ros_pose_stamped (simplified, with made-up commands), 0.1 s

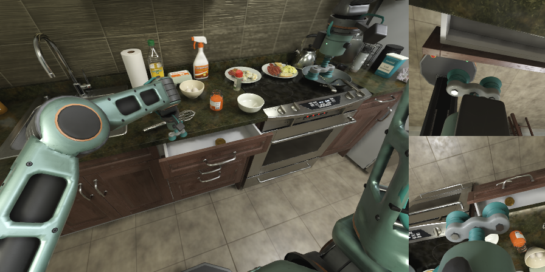R 445 -452 499, 0 0 -100, 0 100 0, 40. L 628 -67 207, 1 -13 -99, 0 -99 13, 40. Camera 126 -25 704, 67 -21 -71, -30 -95 0
right_pose: {position: {x: 0.4451, y: -0.4521, z: 0.4985}, orientation: {x: -0.001, y: -1.000, z: -0.001, w: 0.000}}
right_gripper: {position: 0.0400}
left_pose: {position: {x: 0.6278, y: -0.0671, z: 0.2075}, orientation: {x: 0.998, y: -0.002, z: 0.003, w: 0.066}}
left_gripper: {position: 0.0400}

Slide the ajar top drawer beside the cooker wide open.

right_pose: {position: {x: 0.4525, y: -0.4494, z: 0.4923}, orientation: {x: 0.017, y: -1.000, z: 0.005, w: -0.016}}
left_pose: {position: {x: 0.6363, y: -0.0709, z: 0.1723}, orientation: {x: 0.998, y: -0.002, z: 0.003, w: 0.066}}
